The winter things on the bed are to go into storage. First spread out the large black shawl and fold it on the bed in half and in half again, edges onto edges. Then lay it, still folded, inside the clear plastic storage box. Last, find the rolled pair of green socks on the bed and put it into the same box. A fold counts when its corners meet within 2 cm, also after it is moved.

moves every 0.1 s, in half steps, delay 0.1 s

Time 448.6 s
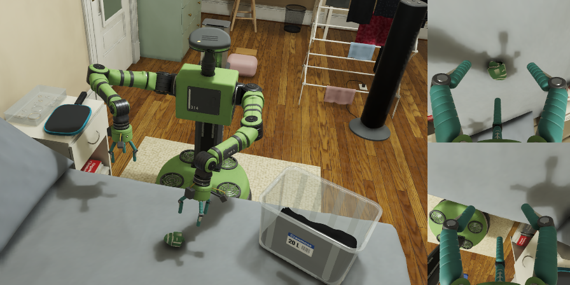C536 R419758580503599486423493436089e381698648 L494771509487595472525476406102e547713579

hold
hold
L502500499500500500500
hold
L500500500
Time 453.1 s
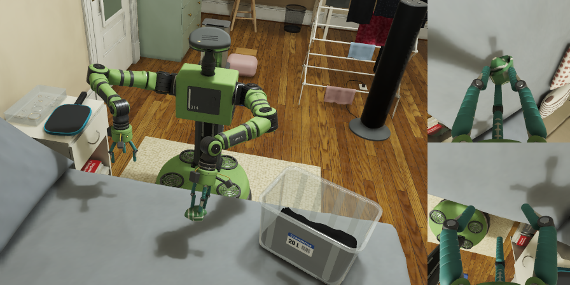C536 R419758580503599486423493436089e381698648 L504753513488591459519462410038e565699581

L598402516514496486500
L599406515514496486500
L603410513513496484500
L609422511512498482500
L617434508512498482500
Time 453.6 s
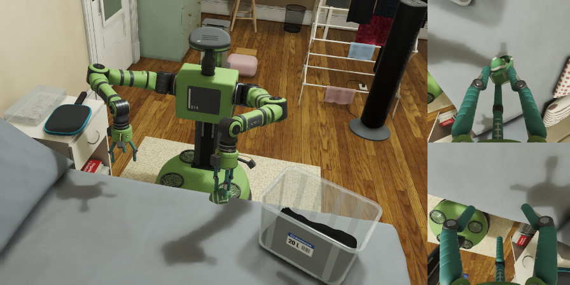C536 R419758580503599486423493436089e381698648 L525733516499595468517469407038e572690585

L624448506512496482500
L630458504510496483500e535480520
L632466503509496482500e533482521
L634472502508498483500e534486518
L633480500509498484500e532496515
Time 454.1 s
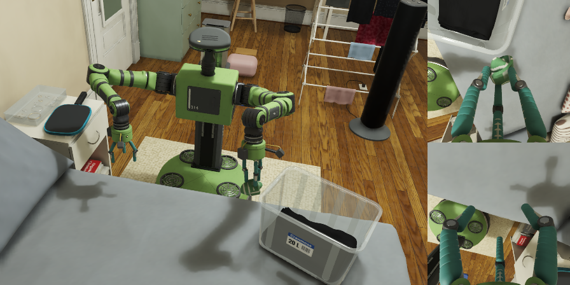C536 R419758580503599486423493436089e381698648 L553724516512596475515474405038e580686589

L635490496507498486500e532502512
L636498491505498487500e529506512
L638504489505498489500
L636506488503498491500
L634510487503498491500
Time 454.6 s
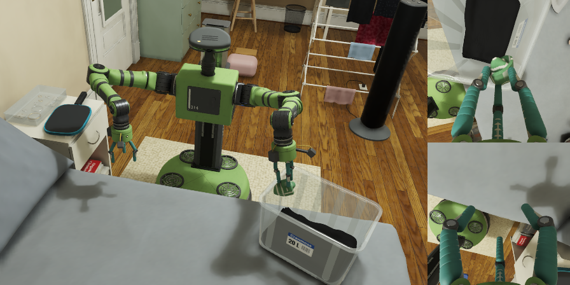C536 R419758580503599486423493436089e381698648 L582723514520596480514477404037e586688591

L619522487504498492500
L601540490
L571570491504500499500
L548596492505500504500
L526616492507500507500
